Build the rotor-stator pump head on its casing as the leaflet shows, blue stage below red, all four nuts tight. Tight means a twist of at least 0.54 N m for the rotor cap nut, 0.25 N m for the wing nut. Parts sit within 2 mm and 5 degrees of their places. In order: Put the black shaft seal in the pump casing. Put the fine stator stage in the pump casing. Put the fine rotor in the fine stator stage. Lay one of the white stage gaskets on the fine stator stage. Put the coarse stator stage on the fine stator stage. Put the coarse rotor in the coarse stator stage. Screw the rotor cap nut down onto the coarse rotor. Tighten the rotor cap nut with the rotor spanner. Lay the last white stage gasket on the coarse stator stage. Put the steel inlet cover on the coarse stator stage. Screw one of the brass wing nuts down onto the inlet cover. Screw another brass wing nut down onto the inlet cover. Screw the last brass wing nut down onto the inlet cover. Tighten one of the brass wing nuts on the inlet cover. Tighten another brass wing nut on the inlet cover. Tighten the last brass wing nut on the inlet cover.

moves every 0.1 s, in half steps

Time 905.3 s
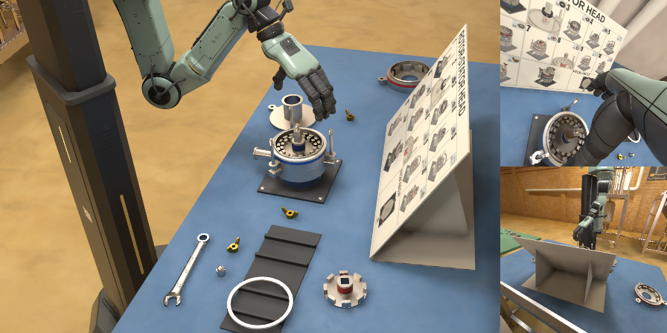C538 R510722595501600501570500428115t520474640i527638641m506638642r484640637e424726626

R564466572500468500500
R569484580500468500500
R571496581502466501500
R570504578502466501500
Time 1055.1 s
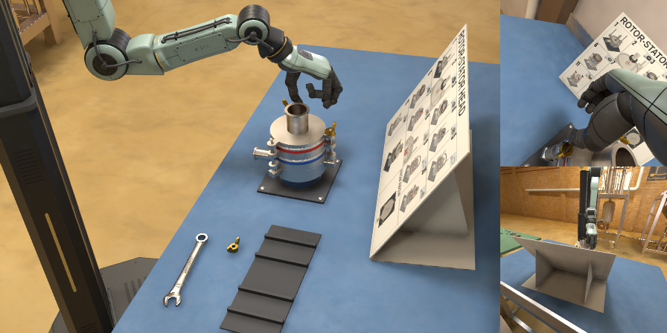C538 R514735607500600500600500506044t525525648i530589650m508589650r487549580e399691606

R469502477t494501500
R463502492t493498501
R462504506t493495501
R467504520t495492501
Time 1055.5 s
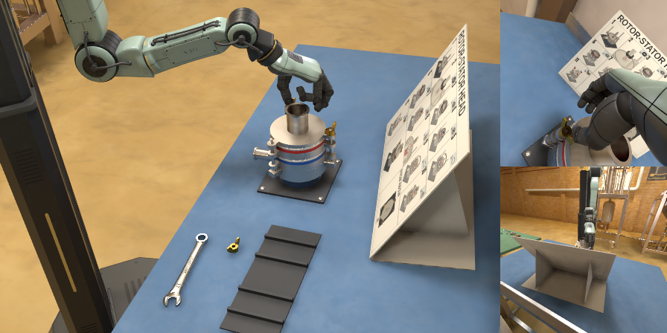C538 R508735605501600500600499506038t518531648i530589650m508589650r487549580e393691606

R475504531t498490501
R489504538t502491501
R504504537t506493501
R520502530t508497501
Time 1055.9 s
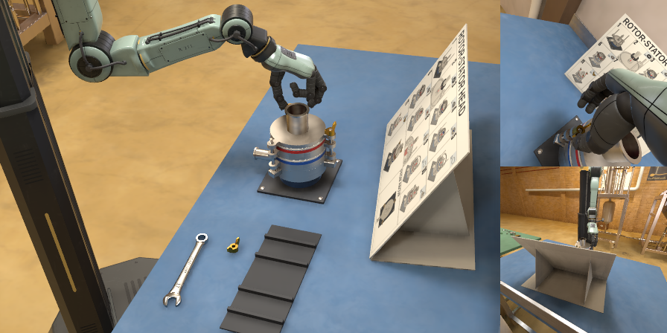C538 R505735611501600500600500506050t512519648i530589650m508589650r487549580e390691607

R529500522t509500501
R534500509t507504500
R535500495t505507500
R527500481t503509499
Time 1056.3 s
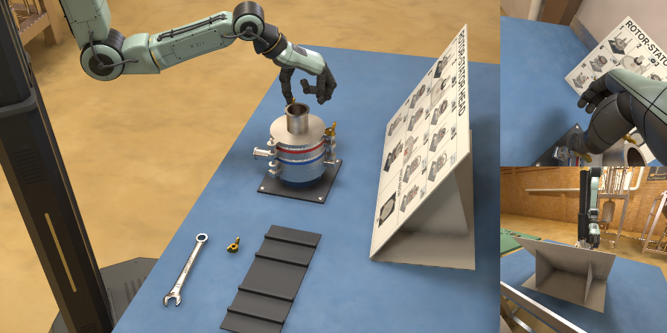C538 R512736613500600500600500507054t522516649i530589650m508589650r487549580e397691607

R519500472t501509499
R504500465t498508499
R492500465t496506500
R478500471t494504500
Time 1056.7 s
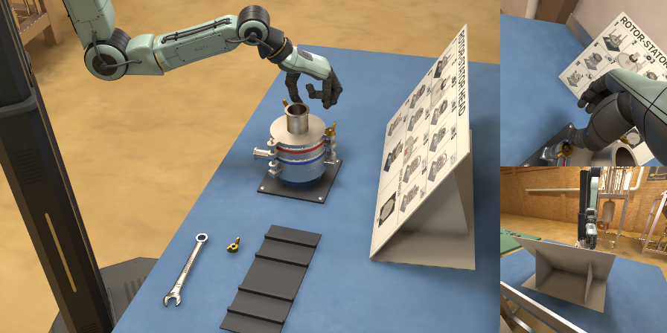C538 R514735607500600500600500506044t526526648i530589650m508589650r487549580e399691606

R468500479t493501500
R465502493t493498500
R463504508t494495500
R467504520t496492500
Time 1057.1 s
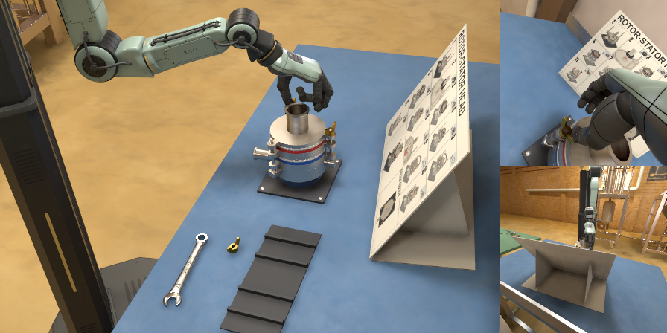C538 R508735605501600500600499506038t518531648i530589650m508589650r487549580e392691606

R477504531t499490501
R491504539t502491501
R505504540t506493501
R520502530t508497501
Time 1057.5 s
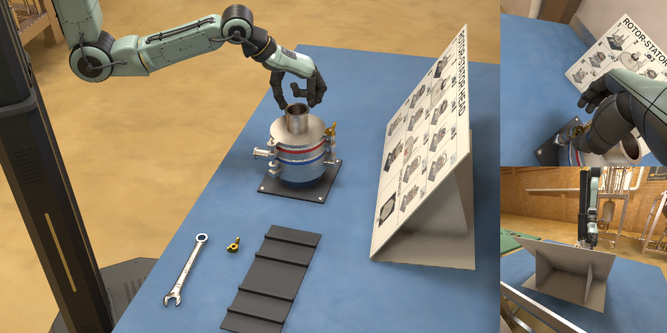C538 R506735611500600500600500506051t513519648i530589650m508589650r487549580e390691607

R530502520t509501501
R534502506t507504501
R534500494t505507500
R527498481t502509500
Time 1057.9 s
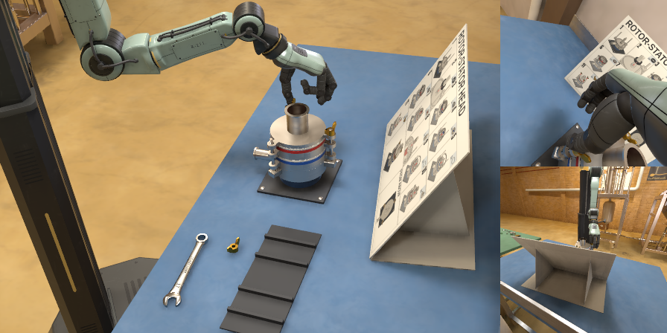C538 R512736613500600500600500507053t523516649i530589650m508589650r487549580e397691607

R517500471t500509499
R504500465t498508499
R492500465t496506499
R478500471t494503499
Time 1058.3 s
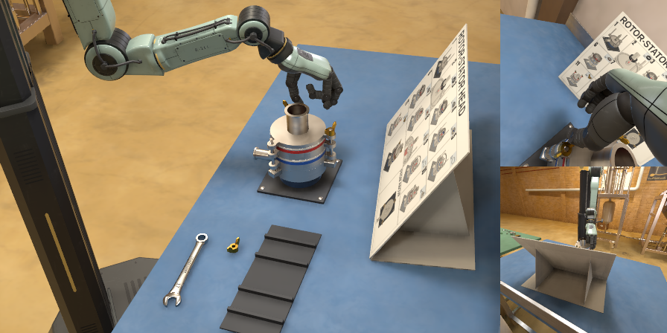C538 R514735607501600500600499506043t525527648i530589650m508589650r487549580e399691606

R467502481t493500500
R461504496t494497500
R462504510t495494501
R468504523t497492501
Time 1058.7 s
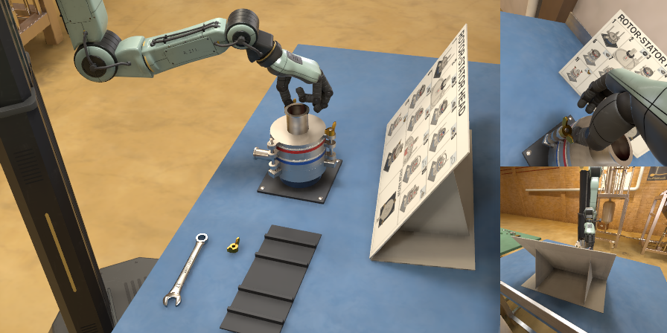C538 R507735605501600500600499506038t517531647i530589650m508589650r487549580e392691606

R477504531t499490501
R492504537t503491501
R506504538t506494501
R521502531t508497501
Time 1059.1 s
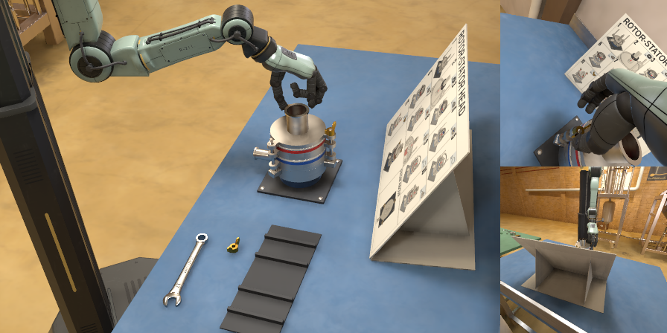C538 R506736611501600500600500506051t512519648i530589650m508589650r487549580e391691607

R529502522t509501501
R534500509t509505500
R536500493t507509500
R528500479t505513499
